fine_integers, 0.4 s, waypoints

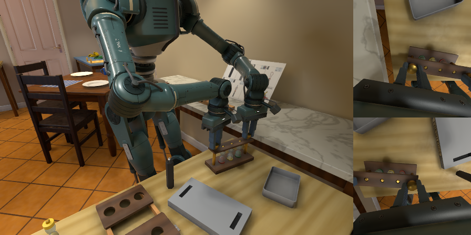R 368 -90 109, 1 0 -100, -27 -96 0, 24. L 456 44 109, -1 0 -100, -58 -81 0, 24. Base. Camera 550 -672 483, -46 79 -41, 86 51 -1
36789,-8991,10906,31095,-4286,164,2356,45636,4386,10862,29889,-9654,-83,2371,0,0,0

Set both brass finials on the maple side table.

36951,-8956,11024,29801,9473,114,0,45567,4392,10814,31208,4082,-84,0,-58,21,1
